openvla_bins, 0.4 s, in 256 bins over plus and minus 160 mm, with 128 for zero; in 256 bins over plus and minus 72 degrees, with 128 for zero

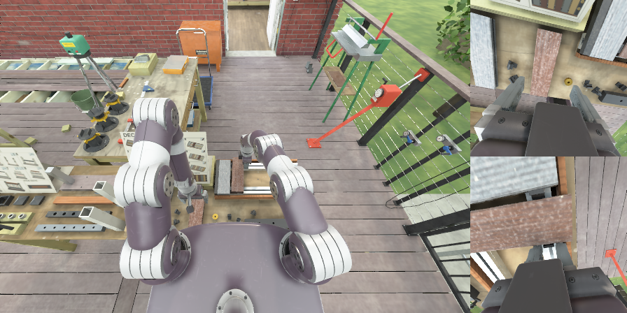R 66 48 1026, 1 57 82, 0 -82 57, 29. L -188 207 807, 1 57 82, 100 -1 0, 94. Base. Head 0 55. Camera 923, 0 -57 -82

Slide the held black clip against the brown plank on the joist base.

128 128 128 128 128 128 92 126 128 128 128 128 127 255 128 128 128 128 128
